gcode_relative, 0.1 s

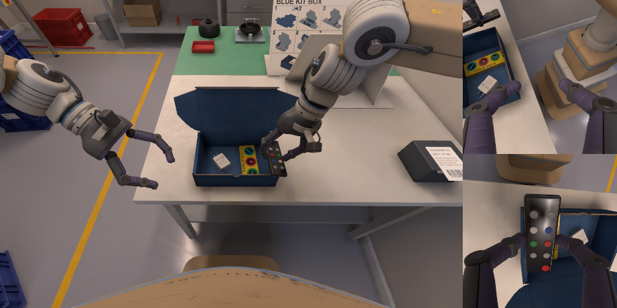R 382 -117 930, -6 25 -97, -2 97 25, 36, tips 0 -26 145, 0 27 147. L 306 151 987, -25 -70 -67, -94 34 0, 49, tips 0 33 146, 0 -33 147. Base. Head 0 54. Camera 96 1 1341, 58 0 -82, 0 -100 0

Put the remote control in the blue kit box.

T1 G91 G1 X10.1 Y18.7 Z-3.7 A-3.9 B-4.5 C0.7 S21.3
T2 G91 G1 X0.0 Y0.0 Z0.0 A0.0 B0.0 C0.0 S49.3
